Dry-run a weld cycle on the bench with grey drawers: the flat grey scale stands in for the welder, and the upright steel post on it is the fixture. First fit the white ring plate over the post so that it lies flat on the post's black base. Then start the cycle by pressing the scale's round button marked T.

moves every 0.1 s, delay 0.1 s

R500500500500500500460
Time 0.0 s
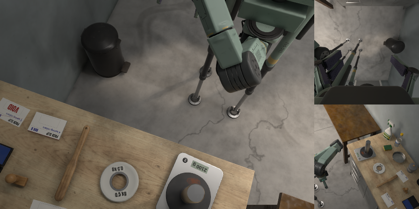C569 R518680404500600500406500534120e557663335

R497502492500499501460
R493506479500497503460
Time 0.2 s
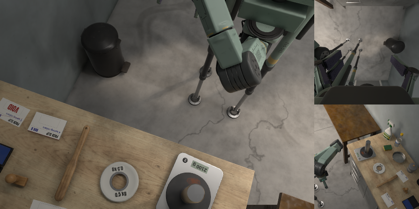C569 R518680403500600500406500533116e558664335

R488511465500494505460
R485514455500493506460
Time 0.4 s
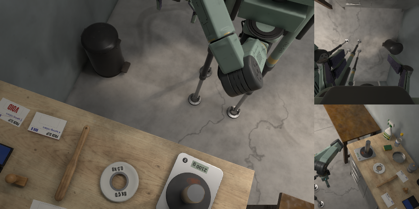C569 R516683396496600500404496529100e560667330

R484515452499493506460
R483515451499492507460e525519478
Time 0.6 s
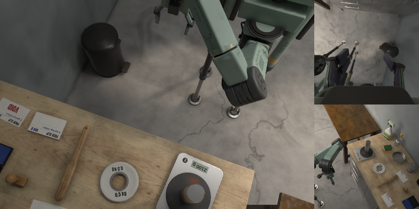C569 R512686386492600500403492524082e564672325

R483515450499492507460e535511481
R483515449499492507460e534511483
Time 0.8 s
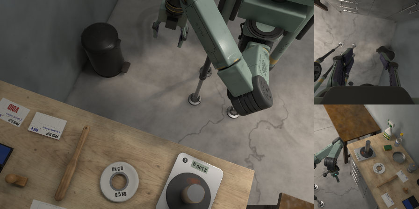C569 R509689375487599499403487518063e571675321

R484515451499492507460e528513486
R483516452499492507460e532509489
